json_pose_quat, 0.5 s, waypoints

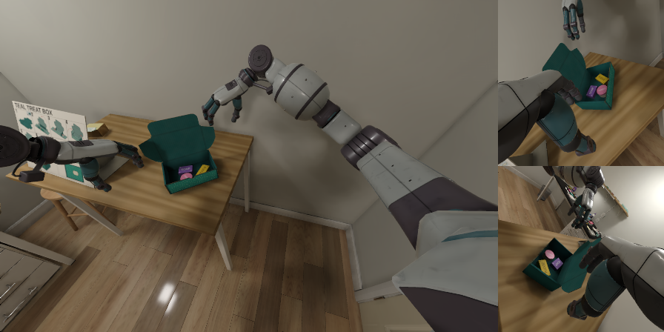R 809 -182 225, 24 19 -95, -4 98 18, 80, tips 21 8 153, 30 108 155, 6 108 154. L 699 201 176, 8 -4 -100, -57 82 -8, 92, tips 22 -3 153, 30 -115 155, 6 -116 154. Base. Head -24 46. Camera 206 -33 584, 64 -28 -72, -40 -91 0
{"right": {"position": [0.809, -0.182, 0.225], "rotation": [0.122, -0.008, 0.988, 0.094], "gripper": 0.080, "thumb": [0.021, 0.008, 0.153], "index": [0.030, 0.108, 0.155], "middle": [0.006, 0.108, 0.154]}, "left": {"position": [0.699, 0.201, 0.176], "rotation": [0.034, -0.301, 0.952, -0.032], "gripper": 0.092, "thumb": [0.022, -0.003, 0.153], "index": [0.030, -0.115, 0.155], "middle": [0.006, -0.116, 0.154]}, "base": [0.000, 0.000, 0.000], "head": [-0.417, 0.803]}

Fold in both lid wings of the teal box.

{"right": {"position": [0.846, -0.103, 0.227], "rotation": [0.128, -0.265, 0.944, 0.147]}, "left": {"position": [0.763, 0.160, 0.204], "rotation": [0.085, -0.039, 0.991, -0.092], "gripper": 0.080, "thumb": [0.022, -0.008, 0.153], "index": [0.030, -0.109, 0.155], "middle": [0.006, -0.110, 0.154]}}
